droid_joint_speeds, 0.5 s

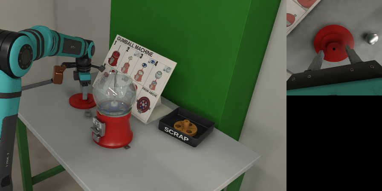R joints -46 15 97 0 68 -122, 566 526 48, 0 0 -100, -20 -98 0, 65. Camera 101 -700 776, 48 73 -48, 86 -50 9

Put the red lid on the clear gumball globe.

[0.00, 0.01, 0.03, 0.00, -0.04, 0.00, 0.41]
